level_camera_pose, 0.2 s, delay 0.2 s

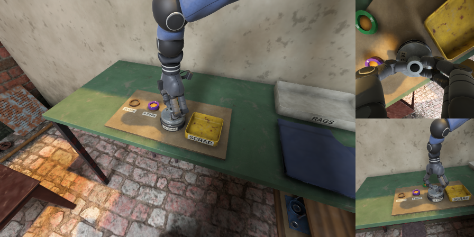R -22 416 456, 0 100 -1, 47 -1 -88, 25, tips 0 -26 158, 15 22 160, -15 21 160. Camera 492, 0 71 71, 100 0 0
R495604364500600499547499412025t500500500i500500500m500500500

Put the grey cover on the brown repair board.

R495604364500600499596500473010t500508497i500492496m500492496
